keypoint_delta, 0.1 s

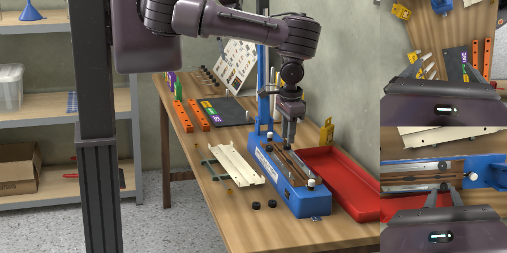R 292 620 1407, 0 100 -1, -22 1 98, 33. L 173 446 1744, 21 98 -7, -97 22 7, 110. Base. Camera 726, 0 38 92, 100 1 0

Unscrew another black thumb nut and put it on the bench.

R500506499500500502499499502 L500500501 B500500500
